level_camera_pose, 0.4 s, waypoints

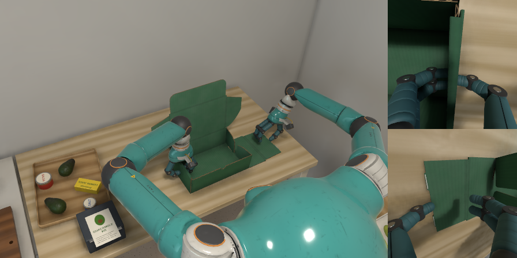R 318 1002 1053, -38 90 -22, -78 -44 -44, 62, tips 0 -41 137, 12 38 139, -12 38 139. L -22 998 856, 1 100 0, -87 1 -49, 4, tips 0 10 128, 12 -11 130, -12 -11 130. Base. Camera 1028, 2 67 74, 100 -3 0
R579750513462590478422456456062t500500500i500500500m500500500 L494749464501600500413501451004t500500500i500500500m500500500 B500500500

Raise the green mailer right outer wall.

R578751512461589477423454456061t500501502 L495750464501600500413501451000t500483488i500515492m500513492
